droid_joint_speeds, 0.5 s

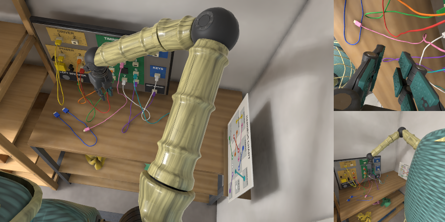R joints 123 30 38 110 -72 -50 33, 708 -147 1024, 5 0 -100, 47 -88 2, 27. Torso joints 762. Camera 33 -214 1954, 49 -17 -85, -21 -98 8

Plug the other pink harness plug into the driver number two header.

[-0.22, -0.04, 0.17, 0.05, -0.16, 0.00, -1.18, 0.76, -0.001]
